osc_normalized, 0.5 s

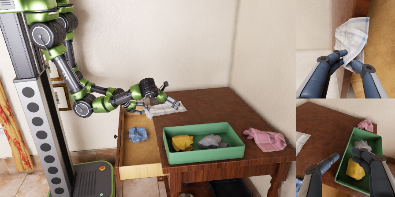R 652 -270 977, 76 9 -64, 29 -93 21, 30, tips 0 -24 146, 12 23 147, -12 23 147. L 546 91 775, 95 -2 -31, -31 0 -95, 0, tips 0 3 145, 12 -4 147, -12 -3 147. Base. Camera 372 -1309 1542, 12 89 -43, 99 -16 -5

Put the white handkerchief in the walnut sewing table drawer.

[0.000, 0.000, 0.000, 0.000, 0.000, 0.000, 0.52, 0.000, 0.000, 0.000, 0.000, 0.000, 0.000, 0.000, 0.000, 0.000, -0.132, -0.003, -0.048, 0.000, 0.000, 0.000, 1.00, 0.000, 0.000, 0.000, 0.000, 0.000, 0.000, 0.000, 0.000, 0.000, 0.000, 0.000, 0.000]
